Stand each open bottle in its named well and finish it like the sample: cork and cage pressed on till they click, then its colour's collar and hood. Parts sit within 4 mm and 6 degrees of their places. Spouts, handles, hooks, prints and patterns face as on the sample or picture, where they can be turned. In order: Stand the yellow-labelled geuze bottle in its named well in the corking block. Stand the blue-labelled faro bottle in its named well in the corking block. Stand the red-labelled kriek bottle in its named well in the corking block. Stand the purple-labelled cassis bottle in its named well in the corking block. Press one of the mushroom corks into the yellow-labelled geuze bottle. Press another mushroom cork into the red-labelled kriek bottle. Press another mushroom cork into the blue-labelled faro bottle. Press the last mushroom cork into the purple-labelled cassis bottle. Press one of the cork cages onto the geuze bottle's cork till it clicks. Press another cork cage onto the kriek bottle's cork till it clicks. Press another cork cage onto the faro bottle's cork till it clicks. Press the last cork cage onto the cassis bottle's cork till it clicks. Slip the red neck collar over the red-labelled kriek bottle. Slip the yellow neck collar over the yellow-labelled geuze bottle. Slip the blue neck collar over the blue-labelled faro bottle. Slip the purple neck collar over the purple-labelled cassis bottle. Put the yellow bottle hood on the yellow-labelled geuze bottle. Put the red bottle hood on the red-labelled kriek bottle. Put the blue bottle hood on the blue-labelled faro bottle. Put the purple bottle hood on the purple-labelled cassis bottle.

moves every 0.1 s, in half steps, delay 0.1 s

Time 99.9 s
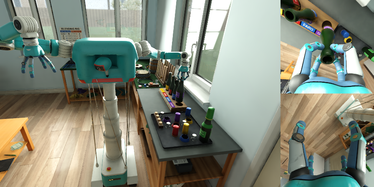C526 R373558440499600501599501514126t500427623i572500623m500572623r428500623e313526473 L598617576499600500600501493023t500519621i519500621m500483621r482500621e540573618

L501518503501494498500
L500506500
hold
hold
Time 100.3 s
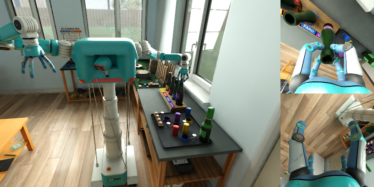C526 R373558440499600501599501514126t500427623i572500623m500572623r428500623e313526473 L599621577500600501600500497023t500519621i519500621m500483621r482500621e539575617

hold
hold
L498496499
hold
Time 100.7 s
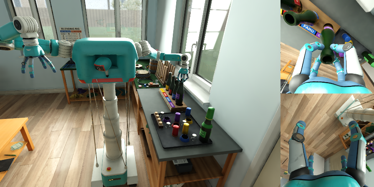C526 R373558440499600501599501514126t500427623i572500623m500572623r428500623e313526473 L599621577500600501600500497023t500519621i519500621m500483621r482500621e539575617

hold
hold
L509502505498500499500
L515512511497500498500
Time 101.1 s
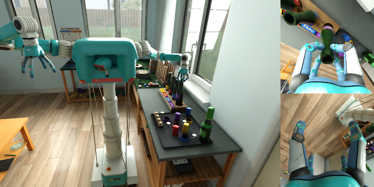C526 R373558440499600501599501514126t500427623i572500623m500572623r428500623e313526473 L599622577500600500600500496023t500519621i519500621m500483621r482500621e539575617

L509520508
L502522504
L498522499
L497522501
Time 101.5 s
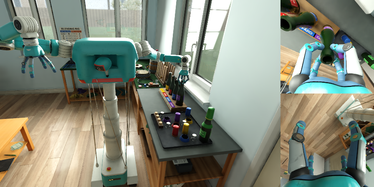C526 R373558440499600501599501514126t500427623i572500623m500572623r428500623e313526473 L601627578501600499600499497023t500519621i519500621m500483621r482500621e538577616

L499512502
hold
hold
hold
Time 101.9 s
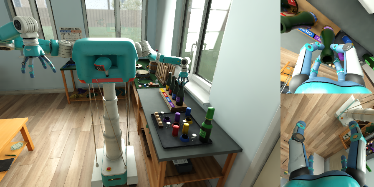C526 R373558440499600501599501514126t500427623i572500623m500572623r428500623e313526473 L601630578501600499600499497023t500519621i519500621m500483621r482500621e538578616

L500504500t500482490i470499479r529499480
L500514500
L498518499
L498518499
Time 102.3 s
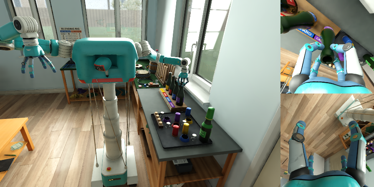C526 R373558440499600501599501514126t500427623i572500623m500572623r428500623e313526473 L601633578501600499600499497023t500519621i519500621m500483621r482500621e538580616

L499516502
L499516502t500486493i476499486m501522487r523499486
Lt500495498i491500496m500508496r509500496
Lt500501500i501500500m500499500r499500500
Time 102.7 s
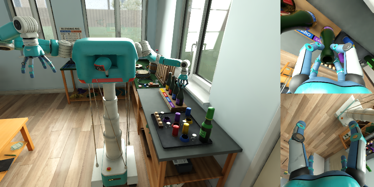C526 R373558440500600501599500514126t500427623i572500623m500572623r428500623e313526473 L601636578501600499600499497024t500520621i519500621m500483621r482500621e538581615

L502506501499500502500t500502500i502500500m500498500r498500500
Lt500502500i502500500m500498500r498500500
hold
Lt500504500i504500500m500496500r496500500
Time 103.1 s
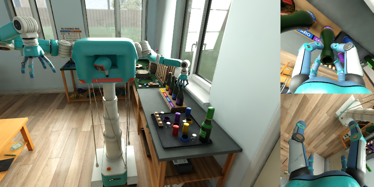C526 R373558440499600501599501514126t500427623i572500623m500572623r428500623e313526473 L601637578500600499600500497029t500522621i521500621m500480621r479500621e538581615

L499498502t500506501i506500501m500492501r493500501
L499496502i506500501m500491501r493500501
L500490500t500504501i505500501m500494501r495500501
L500482500t500502501i503500501m500497501r497500501
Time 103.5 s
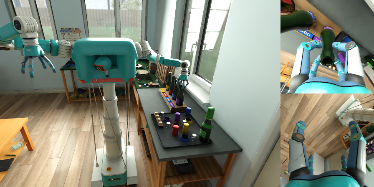C526 R373558440499600501599501514126t500427623i572500623m500572623r428500623e313526473 L601637578500600499600500497042t500528622i527500622m500473622r473500622e538581615

L500466500i502500501r498500501
L500452500e504486505
L500444500
L497442498
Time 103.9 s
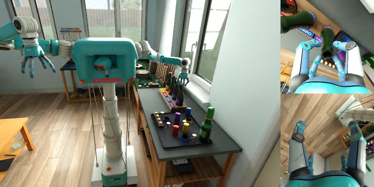C526 R373558440499600501599501514126t500427623i572500623m500572623r428500623e313526473 L601629578500600499600499497045t500529623i529500623m500471623r471500623e538578616

L482460487500504500500
L463486472500508500500
L443514458500514500500
L431536451502518501500
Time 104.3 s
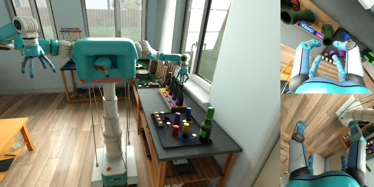C526 R373558440499600501599501514126t500427623i572500623m500572623r428500623e313526473 L595623574501600499600499492045t500529623i529500623m500471623r471500623e536577618

L429552450502520501500
L431562451499520502500
L432568454499520502500
L431568456500518500500e467542488
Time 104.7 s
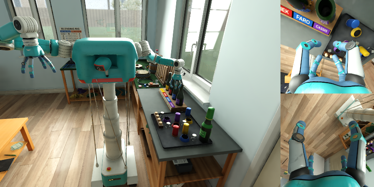C526 R373558440499600501599501514126t500427623i572500623m500572623r428500623e313526473 L580635563500600500597500477045t500529623i529500623m500471623r471500623e530583617

L428564457500518500500e466542487
L425560455500520500500
L422556455500520500500
L420554454499520502500
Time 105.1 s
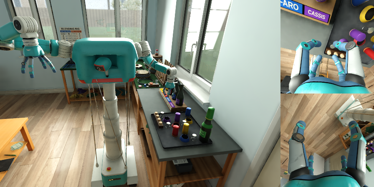C526 R373558440499600501599501514126t500427623i572500623m500572623r428500623e313526473 L563650553500600500593500463045t500529623i529500623m500471623r471500623e523592614

L420554454499520502500
L424556456500520500500
L432562461500520500500
L444564468500518500500
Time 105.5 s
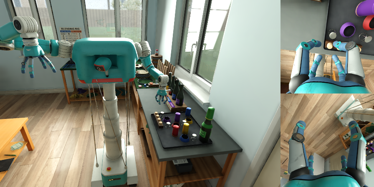C526 R373558440499600501599501514126t500427623i572500623m500572623r428500623e313526473 L546663543500600500586500450045t500529623i529500623m500471623r471500623e518599609

L467558481500516500500
L490544494500512500500
L499524502
L499506502
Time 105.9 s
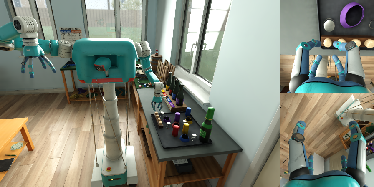C526 R373558440499600501599501514126t500427623i572500623m500572623r428500623e313526473 L540674540500600500581500441045t500529623i529500623m500471623r471500623e517602606

hold
hold
L501508498t500496500i496500500m500503500r504500500
L501520498t500497499i494500498m500505499r506500498
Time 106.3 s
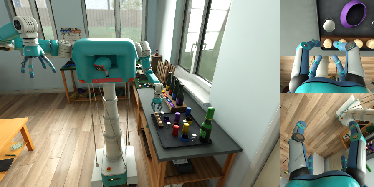C526 R373558440499600501599501514126t500427623i572500623m500572623r428500623e313526473 L540676540500600500581500441044t500528623i529500623m500471623r471500623e517603606

L501528498t500488496i483500493m500517494r517500493
L500532500t500499500i498500500m500501500r502500500
L500528500t500492498i490500497m500510497r510500497
L500520500t500504502i507500503m500494503r493500503
